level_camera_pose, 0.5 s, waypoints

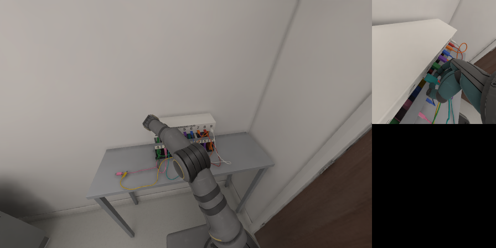R -90 516 572, -14 94 32, 97 7 23, 3, tips 13 28 90, 15 49 91, 5 38 53. Base. Camera 1543, 0 59 81, 100 0 0
R478629393486594532597507523003t500500500i500500500m500500500 B500500500

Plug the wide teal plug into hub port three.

R477629395486594532597506524000t507527480i506476480m500499501
